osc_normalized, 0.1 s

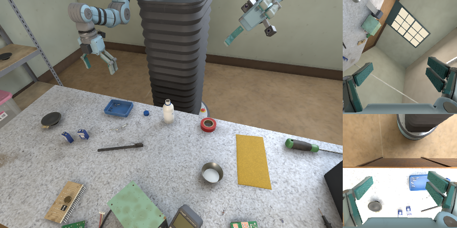R 454 -212 900, 0 0 -100, 0 100 0, 120. L 463 338 1126, 97 -24 -3, 17 61 78, 120. Camera 1006 326 1334, -64 -25 -72, -33 94 -4

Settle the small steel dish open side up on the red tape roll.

[-0.008, 0.004, -0.007, 0.004, -0.012, 0.000, -1.00, 0.006, 0.003, 0.000, -0.034, 0.017, 0.029, -1.00]
